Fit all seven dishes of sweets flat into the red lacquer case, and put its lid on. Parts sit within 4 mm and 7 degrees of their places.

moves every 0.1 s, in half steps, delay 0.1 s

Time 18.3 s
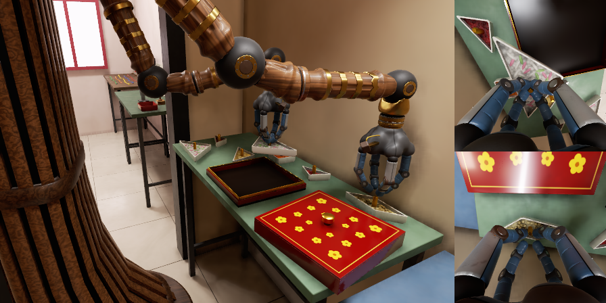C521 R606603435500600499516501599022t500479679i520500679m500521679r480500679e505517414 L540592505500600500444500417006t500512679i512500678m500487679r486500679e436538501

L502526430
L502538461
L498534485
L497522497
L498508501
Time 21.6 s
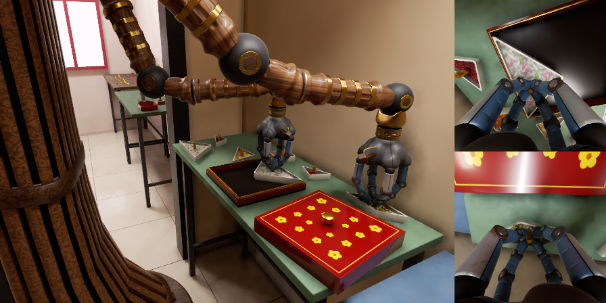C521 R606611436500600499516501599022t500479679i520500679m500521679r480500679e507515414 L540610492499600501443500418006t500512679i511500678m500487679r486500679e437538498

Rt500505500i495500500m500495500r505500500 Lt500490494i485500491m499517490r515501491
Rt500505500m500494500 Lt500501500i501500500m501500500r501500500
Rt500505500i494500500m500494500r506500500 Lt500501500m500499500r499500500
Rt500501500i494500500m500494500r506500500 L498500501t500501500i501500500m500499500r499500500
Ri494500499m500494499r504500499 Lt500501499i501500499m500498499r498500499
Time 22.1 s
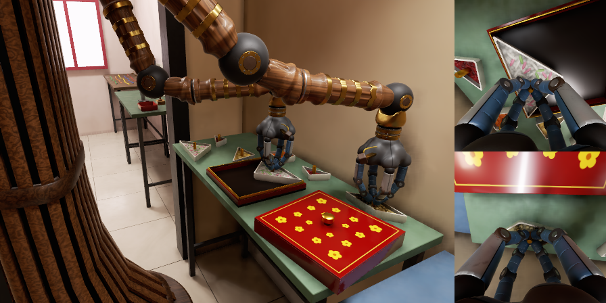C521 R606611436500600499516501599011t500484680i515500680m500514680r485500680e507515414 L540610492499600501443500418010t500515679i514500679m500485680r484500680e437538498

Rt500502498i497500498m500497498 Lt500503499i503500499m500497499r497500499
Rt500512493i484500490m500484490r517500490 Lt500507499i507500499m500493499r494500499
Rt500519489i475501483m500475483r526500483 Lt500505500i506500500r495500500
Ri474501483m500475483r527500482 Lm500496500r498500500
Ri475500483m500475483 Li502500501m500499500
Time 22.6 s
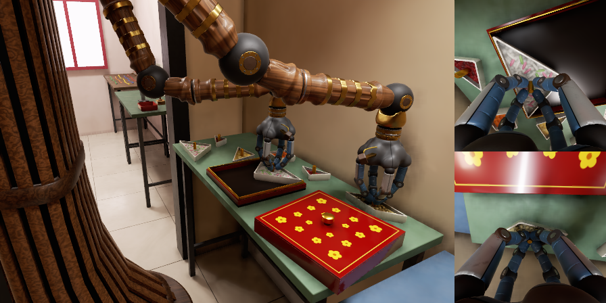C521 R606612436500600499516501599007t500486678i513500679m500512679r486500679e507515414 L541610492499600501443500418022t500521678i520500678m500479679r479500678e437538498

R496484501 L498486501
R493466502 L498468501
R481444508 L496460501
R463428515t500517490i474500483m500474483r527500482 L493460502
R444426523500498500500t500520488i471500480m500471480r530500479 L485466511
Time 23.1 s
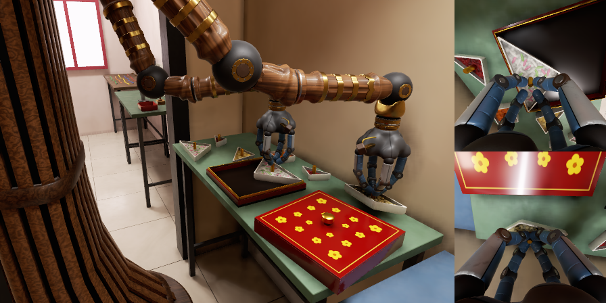C521 R604603437500600499516501599007t500486678i512500678m500512679r487500679e503518414 L540604492499600501443500418023t500521679i521500679m500479679r479500678e436538498

R414442536t500522486i468500477m500468476r533500476 L463480530
R391464546499498502500t500523485i466500475m500466474r535499474 L439494550
R379484551499496504500 L418500568
R377496551 L405502581
R378500549499496502500 L400502583500502500500
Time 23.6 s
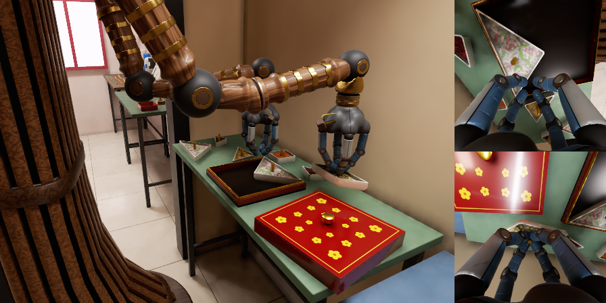C521 R574592449501600499513500599006t500486678i512500678m500512678r487500679e476535413 L523600506499600501443500418023t500521679i521500679m500479679r479500678e419543505

R380500549 L400500583
R379502551 L398500583
R379502551501496504500 L398502583499500502500
R378500549 L400502583
R378500549499496502500 L400500582500502500500
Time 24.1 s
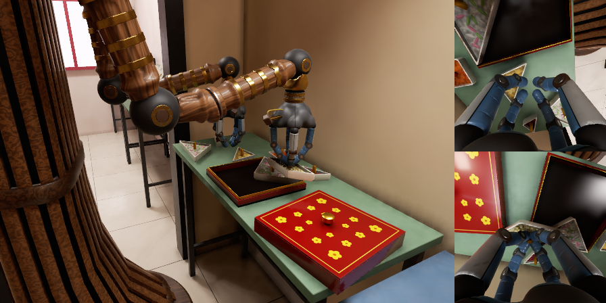C521 R541592463501600500511500599006t500486678i512500678m500512678r487500679e454543408 L495600530500600500442500418023t500521679i521500679m500479679r479500678e394546513

R378502549 L400500582e418492522
R378502549501498502500 L401500580
R380502549501496502500 L403500578
R387508545 L413502570
R406528537499498502500 L434504553500500500500
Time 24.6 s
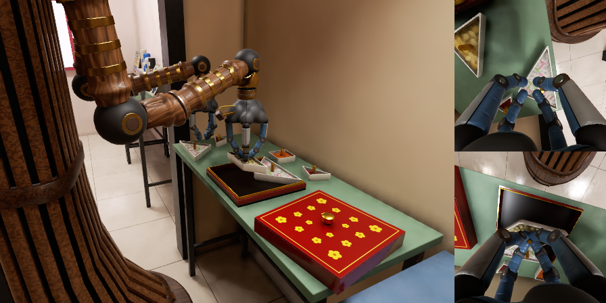C521 R512592475501600500508500600006t500486678i512500678m500512678r487500679e441545403 L471600550500600500442500419023t500521679i521500679m500479679r479500678e375544517

R431542527 L458510533
R462538513 L480514513
R485524502 L493512502
R494510498 L499506498
hold
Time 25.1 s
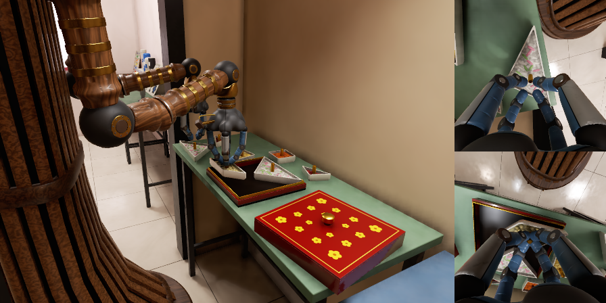C521 R499601481500600499507501600006t500486678i512500678m500512678r487500679e435546400 L463603556500600500441500419023t500521679i521500679m500479679r479500678e367542517

hold
hold
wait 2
R501500496 L499498496
hold
R499498496 L499498496
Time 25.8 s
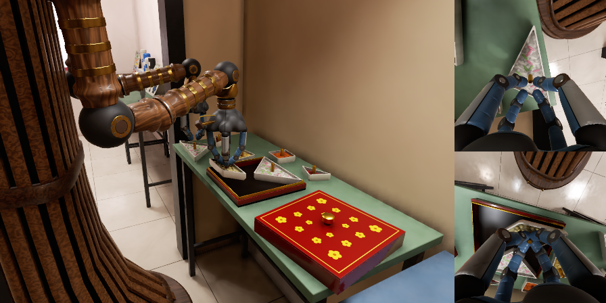C521 R499601481500600499507501600006t500486678i512500678m500512678r487500679e435546400 L463603556500600500442500419023t500521679i521500679m500479679r479500678e367542517

hold
hold
L499500498
R499502496 L501504498
R499504496 L499508498
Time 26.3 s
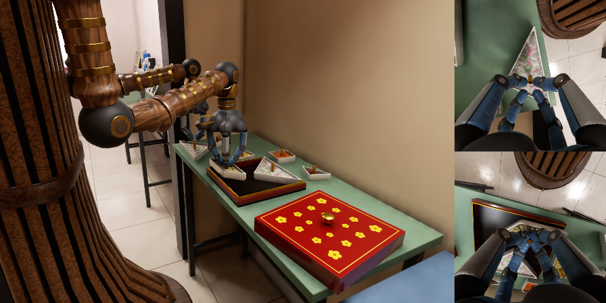C521 R499601480500600499507501600006t500486678i512500678m500512678r487500679e435546399 L463604556500600500442500419023t500521679i521500679m500479679r479500678e367542517

R499506496 L499508498
R499508498 L499508498
R497508497i466499474m499466474r535499473 L499508498
R499508498 L499510498
R499508498 L499510498
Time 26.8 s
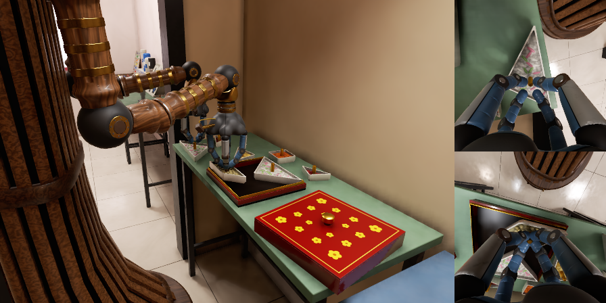C521 R499604480500600499507501600006t500486678i512500678m500512678r487500679e435546399 L463606556500600500442500419023t500521679i521500679m500479679r479500678e367542517

R499506498 L499508498
R499506498 L499508498
R498508499 L499510498
R499508498 L499510498
R499508498 L499508498
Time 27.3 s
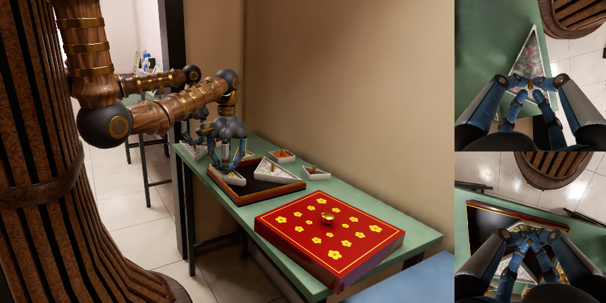C521 R499607480500600499507501600006t500486678i512500678m500512678r487500679e434546399 L463610556500600500442500419023t500521679i521500679m500479679r479500678e367542516

R501508498 L499508498
R501506498 L499508498
R499506498
R499506498
hold
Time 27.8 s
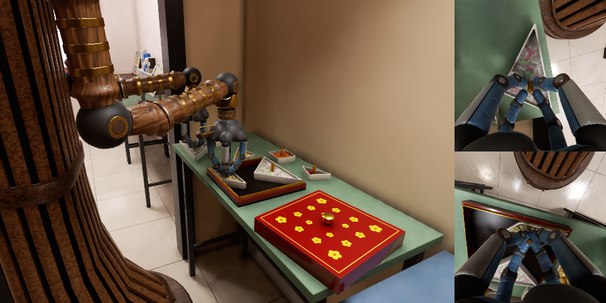C521 R499609480500600499507501600006t500486678i512500678m500512678r487500679e434546399 L463612556500600500442500419023t500521679i521500679m500479679r479500678e367542516

hold
R499500498t500521487i469499478m499469478r533499477 Lt500499500i499500500m500501500
Rt500510495i485500491m499485491r516500491 Lt500495500i495500500m500505500r504500500
Rt500499500i500501500m500501500r499500500
Ri501500500 Lt500495500i495500500m500505500r504500500
Rt500498499i501500499m500501499r499500499 Lt500495500i495500500m500505500r504500500
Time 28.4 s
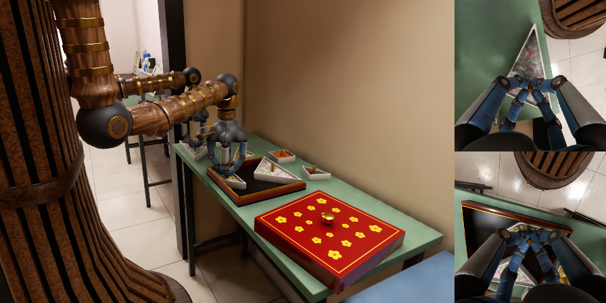C521 R499610480500600499507501600010t500485679i514500679m500514679r485500679e434546399 L463612556500600500442500419013t500516679i516500679m500483679r483500678e367542516

Rt500498499i502500499m500501499r499500499 Lt500495500i495500500m500505500r504500500
Rt500497499i503500499m500503499r497500499 Lt500500499i495500500m500506500r504500500
Rt500495500i507500500m500507500r494500500 Lt500497499i496500498m500504498r503500499
R498498499t500497501i505500501r495500500 Lt500488493i483500489m500517489r516500490
Rm500504501 Lt500478487i471500479m500529479r528500480
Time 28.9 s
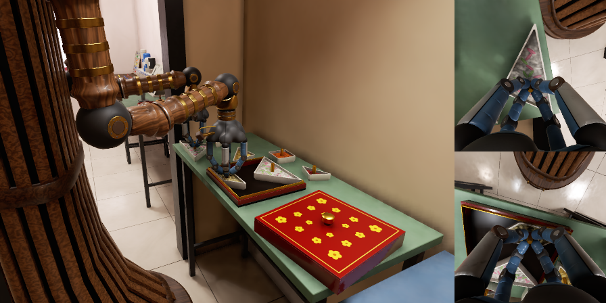C521 R499610480500600499507501600021t500480678i520500678m500519678r480500679e434546399 L463612556500600500442500419008t500514679i513500679m500486679r485500679e367542516

Lt500475483i466500474m500535473r533500475
R499486498 L498484499m500534474
R499468498 L501466498
R505458497500504500500r501500500 L504440493500504500500e506502508
R515456500500510500500 L510414486500512500500e516504510
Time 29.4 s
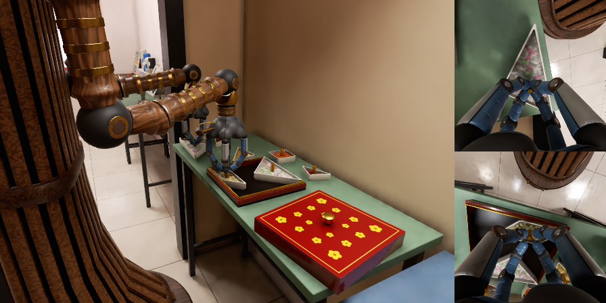C521 R499604480500600499508501600022t500480679i521500679m500521679r479500679e435546399 L464605556501600500441500420006t500512678i512500678m500487679r487500678e367542517

R538470504500524500500 L527418468500526500500e529506508
R566488507500540500500 L547444446499540502500
R588498511500552500500 L564470430501554502500
R600500512500560500500 L572488422502562501500
R604498513500564500500 L573496418500564500500
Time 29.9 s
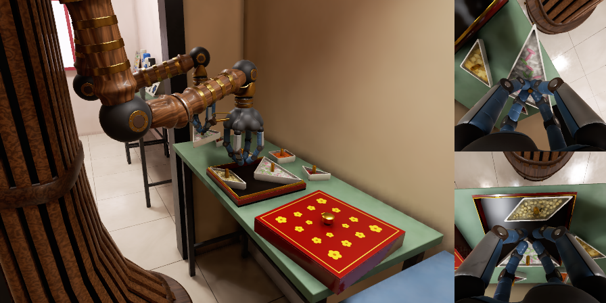C521 R518600483499600499547501588022t500479679i521500679m500521679r480500679e447544409 L477592541500600501413500451006t500512678i512500678m500487679r487500678e378544519

R602496512501566498500 L571496417498564499500
R602496512501564498500 L571496419498564499500
R602496512501564498500e564472554 L571496417500564500500
R602496512501564496500 L571496417501564498500
R602498514501564496500 L571496417501562498500
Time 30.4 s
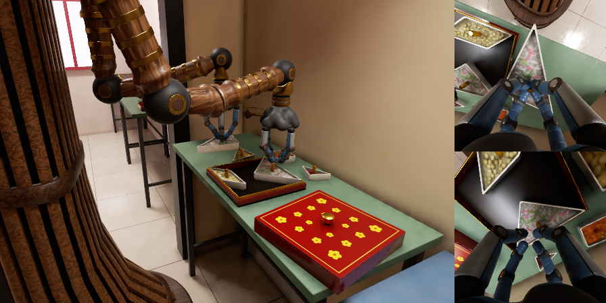C521 R548600487499600499590502543022t500479679i521500679m500521679r480500679e466537423 L498592518500600500401500512006t500512678i512500678m500487679r487500678e396546514

R602498512501564496500 L568496423500560500500
R602496512501562498500 L562500427498558499500
R591500509501556498500 L548516444499544498500
R574504509501548496500 L528534464501526498500
R546508506501532496500 L511538482501514498500
